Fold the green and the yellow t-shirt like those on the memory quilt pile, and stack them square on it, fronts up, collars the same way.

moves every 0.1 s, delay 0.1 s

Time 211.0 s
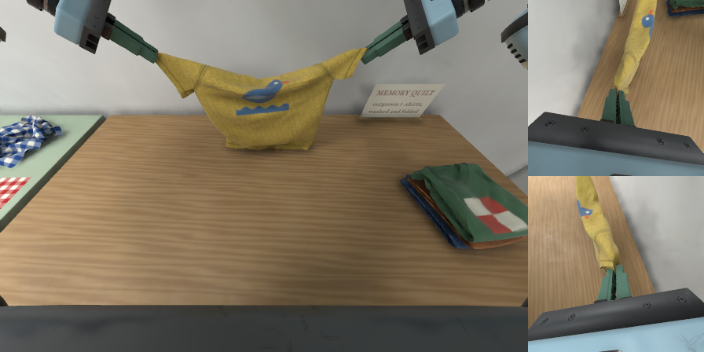C551 R552539356437572530511470595004e615540281 L441539356562572529511529405003e380536278 E500552

R501522469494498498500 L500523469494502502500
R500522469494498498500 L500522469494501502500
R500523469495498497500 L500522469495501503500
R500523470495499497500e515506484 L500523470495502503500e485505483
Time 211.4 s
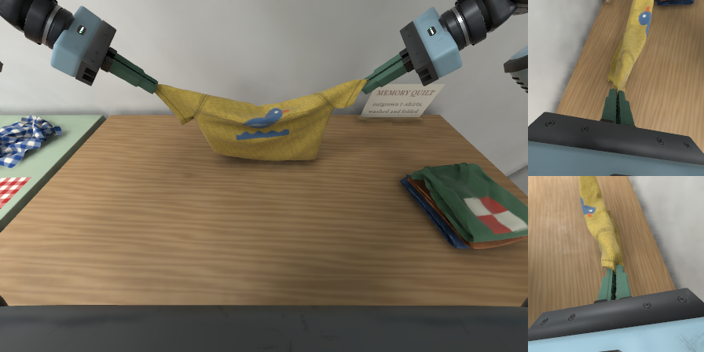C551 R552549343439576522507477597004e622545274 L441549342560577523508522403003e373541271 E500552

R500523470495499497500e516505482 L500523470495502503500
R500522470495498497500 L499522470496501502500
R501522470495498497500 L499523470496501502500
R500523470496499498500 L500523470495502503500
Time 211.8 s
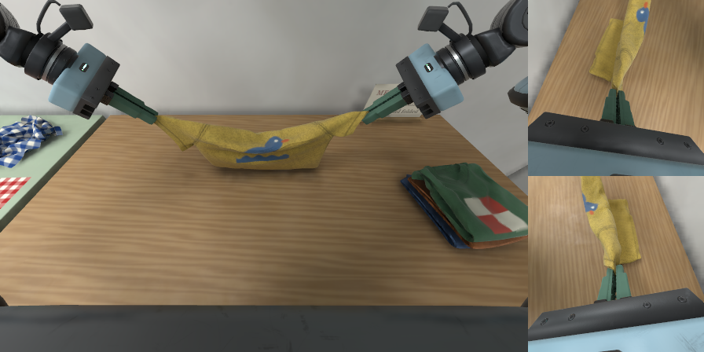C551 R552557331442580517505483598004e627547269 L441557331558579518506517402003e368542265 E500552

R500523470496499498500 L500523470495502503500
R500523471495498497500 L500523471496501503500
R500524472495498496500 L500524472496501503500
R500525472496499495500 L499525472496501504500
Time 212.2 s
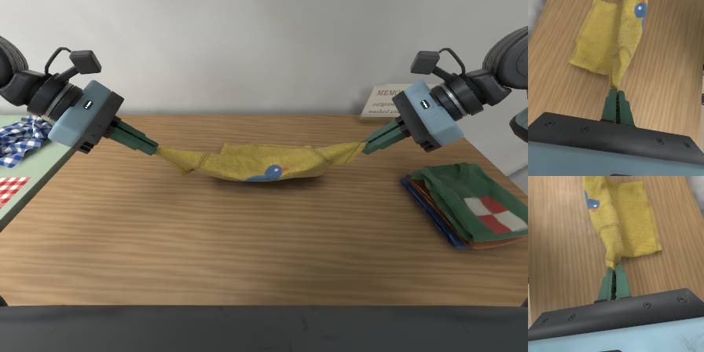C551 R552567318445583511503489599004e632550261 L441567318555583511504511401003e363545257 E500552

R501525473497500495500 L499525473497501505500
R501526473497500495500 L500526473497501506500
R501526473497499495500 L500527473497500506500
R501526474497499495500e506500488 L499526474497500505500
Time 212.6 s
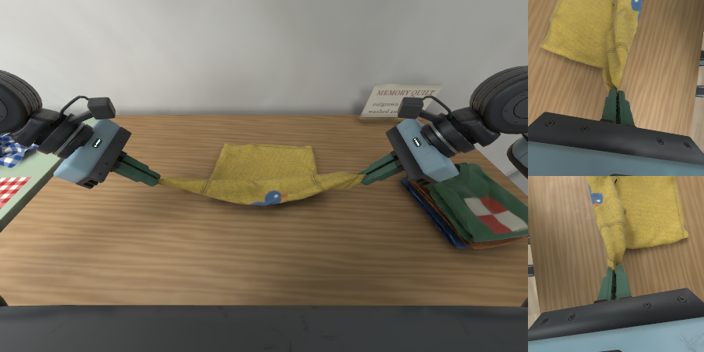C551 R552580305452588506502494600004e636552254 L441580305547588507502506400003e360547250 E500552

R500527474497499494500e505501490 L499527474497501505500
R500528475498499492500e503503494 L500528475497501507500
R501529476498500491500 L499528477498500510500
R501528478497500490500 L499528478498500511500e501504502
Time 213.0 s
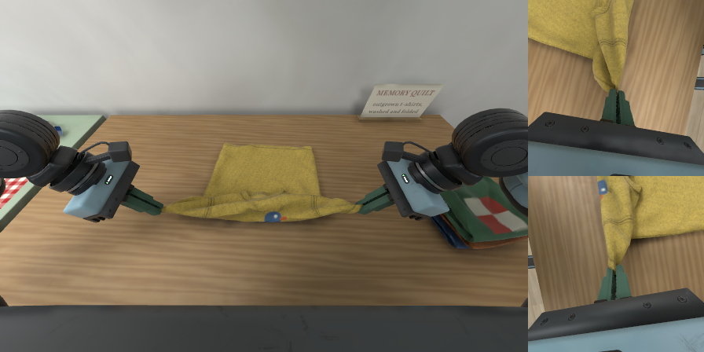C551 R552592294462593503501497600004e637553250 L441592294538593503501503400003e359548247 E500552

R501526480497500490500 L500527480498501510500e502503505
R500520486498499492500 L500520485498501507500
R500513491499499495500 L499512491499500505500
R500506495 L500506496
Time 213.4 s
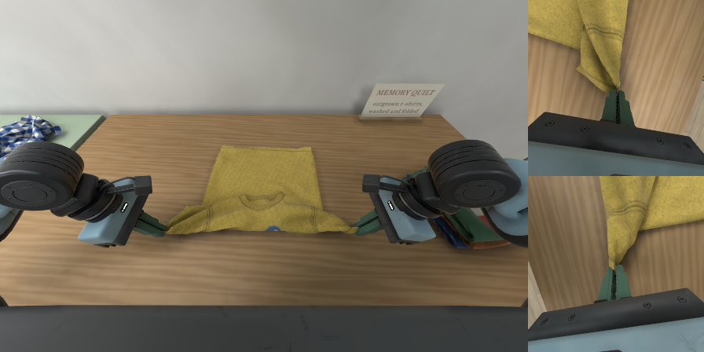C551 R552601287473596500500500600004e636556252 L441601287527596501500501400003e359550248 E500552

R500502498500500499500
L500500500
hold
hold
R500501500499500499500 L500501500499500501500
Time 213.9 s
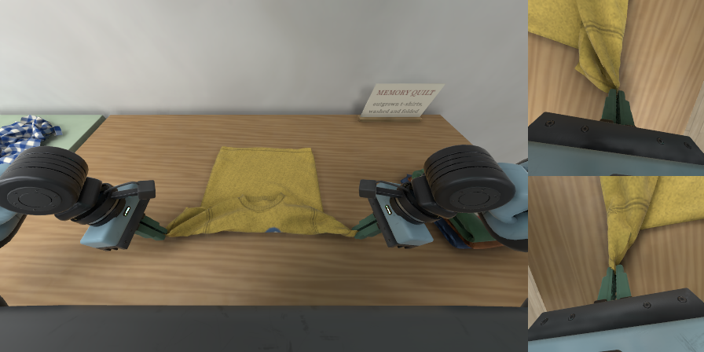C551 R552601287474597500500500600004e636556252 L441601287526597500500500400003e359550248 E500552

R501503500499500498500 L500503500499500503500
R501506501500500496500 L499506500500500505500
R501507501500500494500 L499507500500500506500
R501506500500500495500 L499506500500500505500
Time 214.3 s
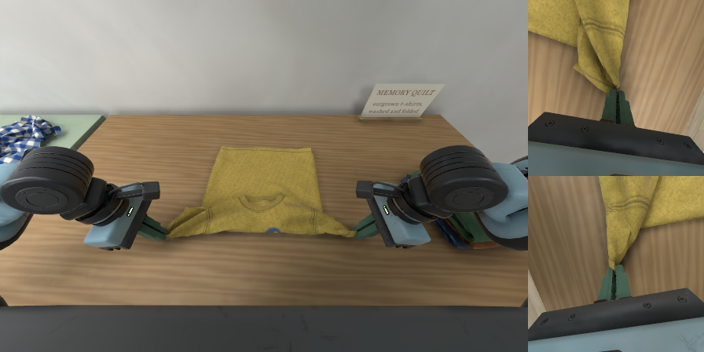C551 R553603287477597500500500600004e635557254 L440603287522597500500500400003e360551250 E500552

R501504500500500497511 L499504500500500503512
R501502500 L499502500
R501500500500500499518 L500501501500500501523
L500500501500500500500
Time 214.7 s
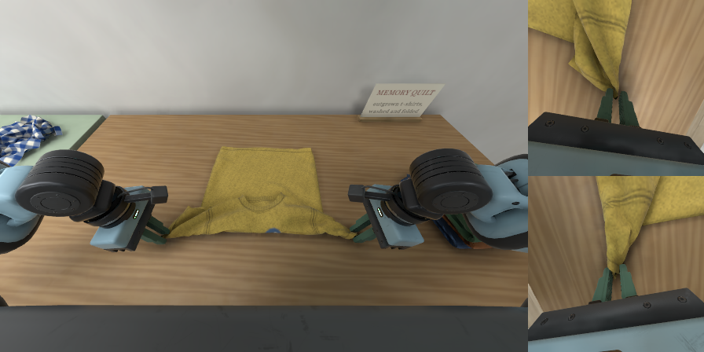C551 R553605287482598500500500600022e633558256 L440605287517599500500500400022e362552253 E500552

R500499501500500500509 L500498500500500500508
R500496500 L499496500
R500493500 L500494500
R499490501 L501490501
